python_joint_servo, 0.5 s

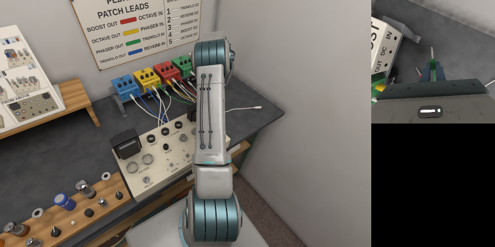R joints 29 53 -15 64 7 44 18, 624 -461 76, 19 -29 -94, -85 -52 -1, 12. Torso joints 518. Base. Head -30 50. Camera -9 111 665, 56 -32 -76, -50 -87 0
arm.servo_j([0.514, 0.932, -0.264, 1.119, 0.126, 0.772, 0.310])
arm.gripper.move(0.012)
torso.move(0.518)
base.move(0.000, 0.000, 0.000)
head.move(-0.522, 0.866)

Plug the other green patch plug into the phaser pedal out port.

arm.servo_j([0.643, 0.712, 0.025, 1.362, 0.106, 0.718, -0.297])
arm.gripper.move(0.000)
